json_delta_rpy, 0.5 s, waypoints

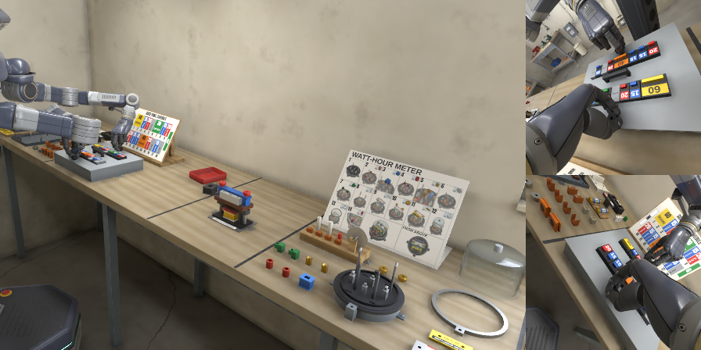R 255 206 72, -1 0 -100, 46 89 0, 0, tips 23 47 119, 23 54 123, 7 65 125, -10 42 56, -22 41 51. L 438 339 71, -1 1 -100, 47 88 0, 9, tips 19 -36 123, 23 -55 123, 6 -65 126, -10 -43 56, -22 -42 51. Base. Camera 582 -1591 658, 28 90 -34, 96 -26 9

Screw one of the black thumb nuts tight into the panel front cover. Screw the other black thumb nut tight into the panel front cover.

{"right": {"position": {"x": 6.7, "y": -6.1, "z": -0.6}, "rotation": {"roll": -0.6, "pitch": -0.4, "yaw": -1.4}, "thumb": {"thumb_x": -3.2, "thumb_y": 12.0, "thumb_z": -5.2}, "index": {"index_x": -1.9, "index_y": -7.5, "index_z": -2.9}, "middle": {"middle_x": -0.9, "middle_y": -14.6, "middle_z": -5.3}, "ring": {"ring_x": -0.1, "ring_y": 1.2, "ring_z": -0.5}, "little": {"little_x": 0.4, "little_y": 0.0, "little_z": -0.1}}, "left": {"position": {"x": 4.5, "y": -2.7, "z": 1.1}, "rotation": {"roll": 0.4, "pitch": -0.2, "yaw": -0.7}, "grip": 0.00, "thumb": {"thumb_x": -6.0, "thumb_y": -16.0, "thumb_z": -7.0}, "index": {"index_x": -1.3, "index_y": 3.8, "index_z": -1.9}, "middle": {"middle_x": -1.0, "middle_y": 14.2, "middle_z": -6.0}, "ring": {"ring_x": -0.3, "ring_y": 0.2, "ring_z": 0.1}, "little": {"little_x": 0.7, "little_y": 0.8, "little_z": 0.5}}, "base": {"forward": 0.2, "left": 0.0, "turn_left": 0.0}}
